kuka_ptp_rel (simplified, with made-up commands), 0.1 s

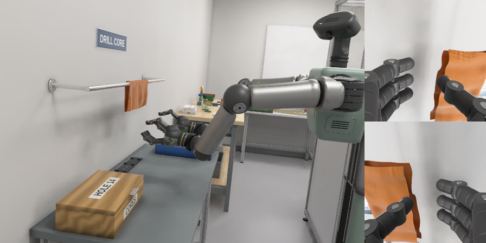R joints 89 17 -146 76 59 -59 -87, 804 -113 265, 98 11 18, 18 2 -98, 30, tips 0 -24 145, 23 23 147, 0 23 147, -23 23 147. L joints 88 14 -146 76 61 -66 -90, 792 103 257, 98 -4 17, -17 1 98, 30, tips 0 24 145, 23 -23 147, 0 -23 146, -23 -23 146. Torso joints 784. Base. Camera 360 1383 534, 21 -96 -17, -97 -23 7

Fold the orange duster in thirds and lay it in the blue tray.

R: PTP_REL {A1 -2.77, A2 -1.11, A3 0.64, A4 -4.81, A5 3.02, A6 1.42, A7 -1.48}
R: GRIP(30.1)
L: PTP_REL {A1 -2.47, A2 -1.47, A3 -0.56, A4 -4.86, A5 3.70, A6 0.65, A7 -1.66}
L: GRIP(30.1)
